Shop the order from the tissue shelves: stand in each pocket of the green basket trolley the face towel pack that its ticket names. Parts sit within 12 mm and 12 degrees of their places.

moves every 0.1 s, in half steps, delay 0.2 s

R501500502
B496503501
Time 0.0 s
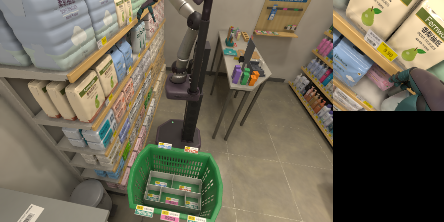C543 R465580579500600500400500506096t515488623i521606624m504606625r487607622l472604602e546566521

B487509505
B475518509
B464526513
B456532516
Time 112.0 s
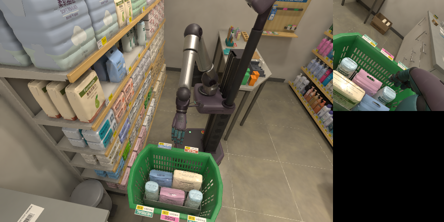C543 R530683399500600500486500401096t515488623i521606624m504606626r487607622l472604602e542573493

hold
hold
hold
hold
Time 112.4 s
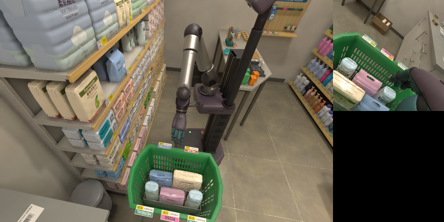C543 R530683399500600500486500401096t515488623i521606624m504606626r487607622l472604602e541573493

hold
hold
hold
hold
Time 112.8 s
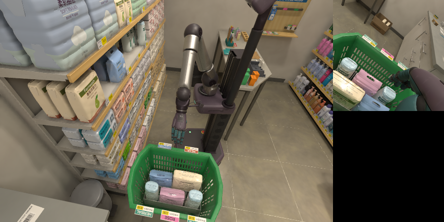C543 R530683399500600500486500401096t515488623i521606624m504606626r487607622l472604602e541573493

done
